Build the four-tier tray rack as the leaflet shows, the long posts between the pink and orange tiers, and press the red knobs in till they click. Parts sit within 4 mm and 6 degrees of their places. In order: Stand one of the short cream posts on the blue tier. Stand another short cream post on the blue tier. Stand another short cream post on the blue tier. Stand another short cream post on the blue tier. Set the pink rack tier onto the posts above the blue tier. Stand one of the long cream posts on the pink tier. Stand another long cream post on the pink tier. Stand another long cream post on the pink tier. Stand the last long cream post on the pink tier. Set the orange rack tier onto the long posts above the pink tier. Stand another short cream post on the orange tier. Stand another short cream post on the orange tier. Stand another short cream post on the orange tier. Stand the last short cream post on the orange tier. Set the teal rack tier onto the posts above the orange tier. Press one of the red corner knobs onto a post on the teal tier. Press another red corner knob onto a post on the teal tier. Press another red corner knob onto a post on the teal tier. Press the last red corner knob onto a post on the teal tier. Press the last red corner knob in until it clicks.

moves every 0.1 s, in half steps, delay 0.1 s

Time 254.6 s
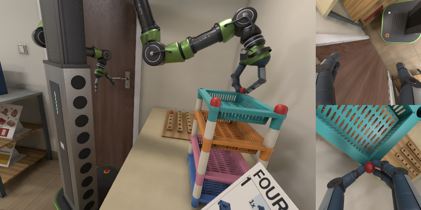C518 R584520386496600505437494577014t500485644i512517646m488516646e499495423 L405560526521596521432529433126t500575645i512426647m488426647e345486467

Rt500513495i500485494m500486494
hold
hold
R499498501501500501500
R499498501
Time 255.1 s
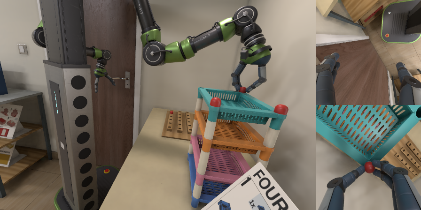C518 R584519386496600505437494577014t500485644i512516646m488516646e499495423 L405560526521596521432529433126t500575645i512426647m488426647e345486467

hold
hold
R497502500t500510497i500488496m500489496
R496506502t500504499i500496499m500496499
R496506502t500499500i500501500m500501500
Rt500498500i500502500m500502500
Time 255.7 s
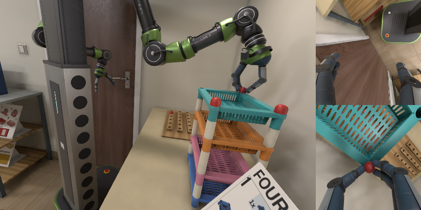C518 R584520386496600505437493577016t500484644i512517647m488517647e499495423 L405560526521596521432529433126t500575645i512426647m488426647e345486467

Rt500497500i500503500m500503500
R499496501t500496500i500504500m500504500
R499478501t500487501i500511500m500512500
R496456507m500510500
R485452540499496499500
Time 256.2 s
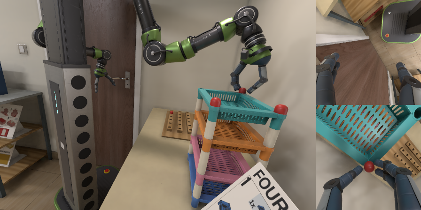C518 R584517387496600505437493577037t500473645i512527647m488527647e500494422 L405560526521596521432529433126t500575645i512426647m488426647e345486467

R472466577499490499500m500503500
R461490610499486499500
R454510623499484499500
R453528627500484500500
R454538623500484500500
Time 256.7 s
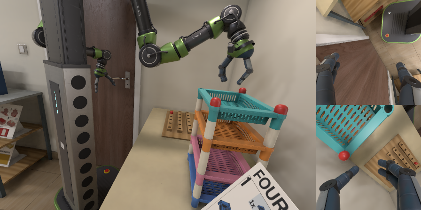C518 R578515405497600504431495572043t500469645i512530647m488529647e494497428 L405560526521596521432529433126t500575645i512426647m488426647e345486467

R456546621501484499500
R455550619501484499500
R455556619501484499500
R457558617501484499500
R457562614501484499500
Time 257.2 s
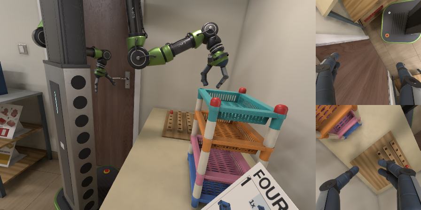C518 R569525432497600503423496563043t500469645i512530647m488529647e478501434 L405560526521596521432529433126t500575645i512426647m488426647e345486467

R457564614501484499500
R457564614500484500500
R458566613500482500500
R456568611501482499500
R458568610501484499500
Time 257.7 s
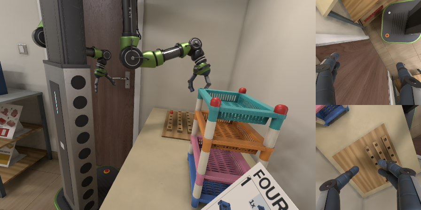C518 R560539456497600502415497553043t500469645i512530647m488529647e469501434 L405560526521596520432529433126t500575645i512426647m488426647e345486467

R458570610501484499500
R459570611500484497500
R459570611501484499500
R459570611501484499500
R459570608501484499500
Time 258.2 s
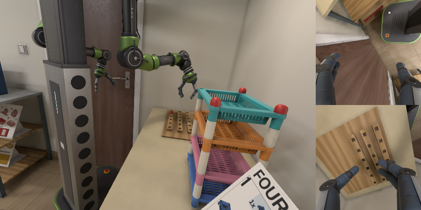C518 R551555481499600501410498543043t500469645i512530647m488529647e468501434 L405560526521596520432529433126t500575645i512426647m488426647e345486467

R461570610501484499500
R461570610501484499500
R459570611500484500500
R458570610500484500500
R460568607501484499500
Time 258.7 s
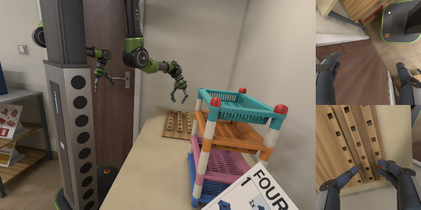C518 R542571505499600500405500531043t500469645i512530647m488530647e473501442 L405560526521596520432529433126t500575645i512426647m488426647e345486467

R467568588501486499500
R474566568501490499500
R484554539501494501500
R492536517
R497518503
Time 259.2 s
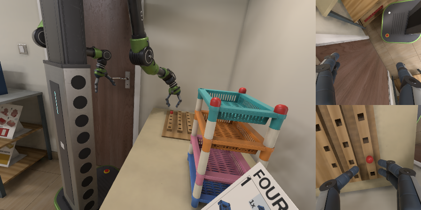C518 R537585521500600499403500523043t500469645i512530647m488530647e479498455 L405560527521596520432529433126t500575645i512426647m488426647e345486467

hold
R500500497501500499500
hold
hold
hold
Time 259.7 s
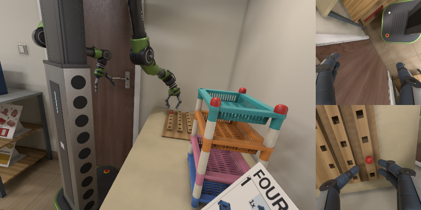C518 R537586521500600500403500523043t500469645i512530647m488530647e480498456 L405560527521596520432529433126t500575645i512426647m488426647e345486467

R499500499
R499502499t500504500i500496500m500496500
R500514497t500503499i500496499m500497499
R500528497t500511498i500490498m500491498
R500544497t500502500i500497500m500498500
R500552497t500508498i500493498m500493499
